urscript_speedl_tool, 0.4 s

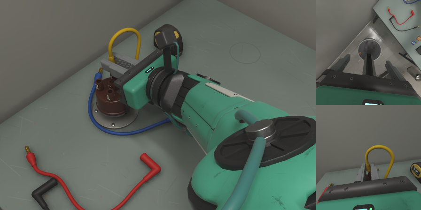R -84 488 494, -73 22 65, 67 0 75, 14. L -412 134 67, 0 100 0, 99 0 -13, 110. Camera 1458, 1 78 62, 100 -1 0

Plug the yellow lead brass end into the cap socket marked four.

speedl(in_tool([-0.009, 0.002, 0.001, 0.00, 0.00, 0.00]), a=5) # right
rq_move(255) # right
speedl(in_tool([0.000, 0.000, 0.000, 0.00, 0.00, 0.00]), a=5) # left
rq_move(0) # left
